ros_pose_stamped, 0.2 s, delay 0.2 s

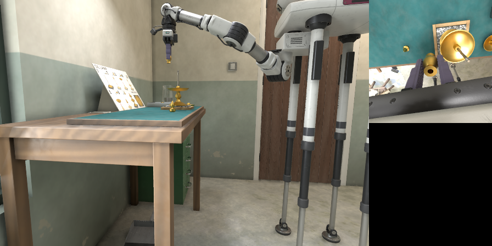R 803 186 1089, 1 1 -100, 18 -98 0, 27. Base. Camera 478 1279 894, 21 -97 -12, -98 -22 0
pose: {position: {x: 0.8030, y: 0.1858, z: 1.0888}, orientation: {x: -0.996, y: -0.088, z: -0.006, w: 0.003}}
gripper: {position: 0.0271}
base: {forward: 0.0000, left: 0.0000, turn_left: 0.000}

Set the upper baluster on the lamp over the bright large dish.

pose: {position: {x: 0.7795, y: 0.1005, z: 1.0904}, orientation: {x: -0.996, y: -0.089, z: -0.005, w: 0.001}}
gripper: {position: 0.0175}
